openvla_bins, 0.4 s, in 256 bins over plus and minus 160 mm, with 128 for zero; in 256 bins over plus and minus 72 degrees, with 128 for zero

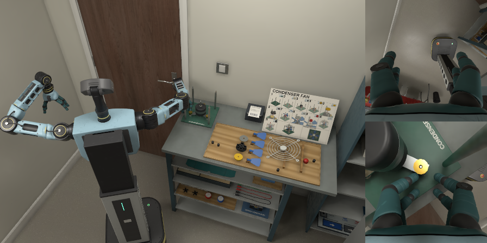R 29 -80 2155, 28 89 36, -82 41 -40, 28, tips 19 -22 131, 19 22 131, -19 23 131, -19 -22 131. L -779 -82 1795, 4 73 68, 98 -15 10, 112, tips 19 66 131, 19 -66 131, -19 -66 131, -19 66 131. Base. Camera 1457, -4 -73 -69

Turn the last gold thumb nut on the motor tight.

140 135 120 128 128 128 66 128 127 128 128 128 128 128 128 128 128 128 128 128 128 128 128 128 128 255 128 128 128 128 128 128 128 128 128 128 128 128 128 128 128
